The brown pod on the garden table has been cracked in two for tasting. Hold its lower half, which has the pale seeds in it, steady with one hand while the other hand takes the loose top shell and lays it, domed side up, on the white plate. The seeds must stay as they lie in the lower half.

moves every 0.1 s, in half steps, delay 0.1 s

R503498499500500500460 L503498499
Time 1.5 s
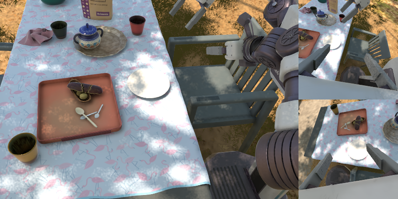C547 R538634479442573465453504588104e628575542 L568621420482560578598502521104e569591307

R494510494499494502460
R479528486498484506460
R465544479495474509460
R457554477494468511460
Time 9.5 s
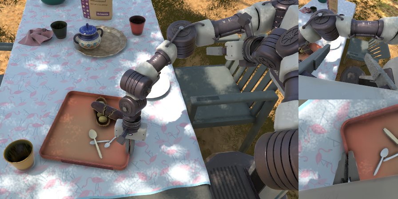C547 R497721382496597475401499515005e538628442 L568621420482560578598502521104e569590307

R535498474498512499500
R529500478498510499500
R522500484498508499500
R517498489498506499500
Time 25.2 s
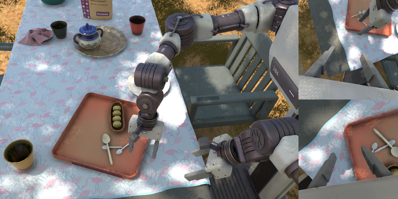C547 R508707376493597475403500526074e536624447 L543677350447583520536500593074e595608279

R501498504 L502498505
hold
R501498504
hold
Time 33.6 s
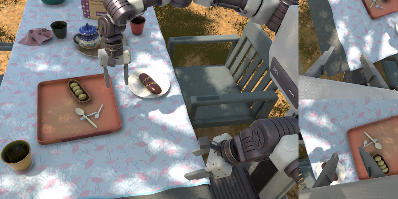C547 R482678431507597475403500474060e536595467 L543677351447583520536500593074e595608280

hold
hold
hold
hold
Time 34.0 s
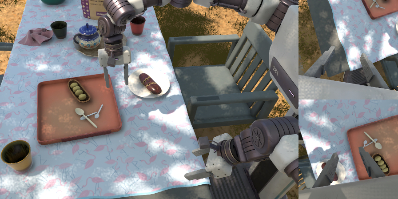C547 R482678431507597475403500474060e536595467 L543677351447583520536500593074e595608280

done
